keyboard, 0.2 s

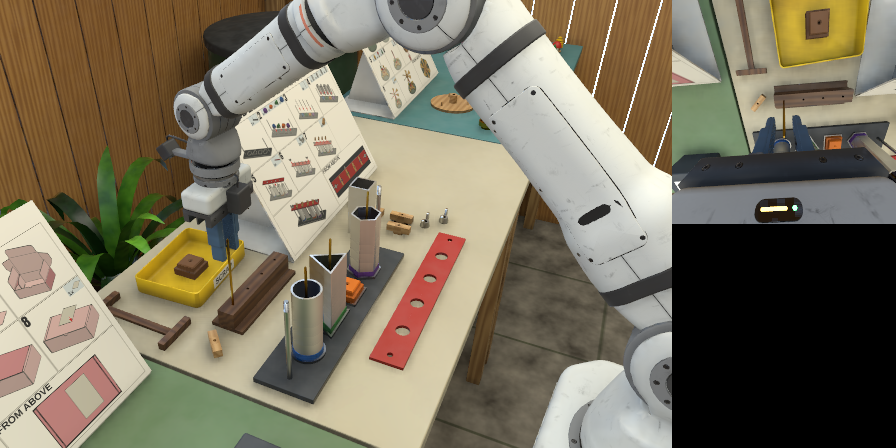R -165 532 743, 1 100 0, 42 -1 91, 24. Base. Camera 686, 0 55 84, 100 -1 0

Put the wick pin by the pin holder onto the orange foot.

> x24
